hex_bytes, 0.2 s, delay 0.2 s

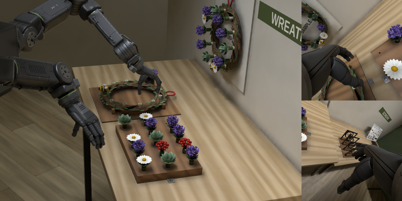R -163 750 1273, -1 100 0, 87 0 -50, 81, tips 13 -10 103, 18 89 104, 3 90 105, -11 90 102, -24 88 86. L 15 845 1816, -1 100 1, -94 0 -34, 61, tips 13 -3 105, 20 -76 106, 5 -76 105, -8 -34 55, -18 -33 50. Base. Camera 957, 1 44 90, 100 -3 0

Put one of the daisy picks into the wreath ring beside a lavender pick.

8067FA7FD8008008000008008008008008008008008008008008008008008008008CB85C90D8008008003EB800800800800800800800800800800800800800800800800800800
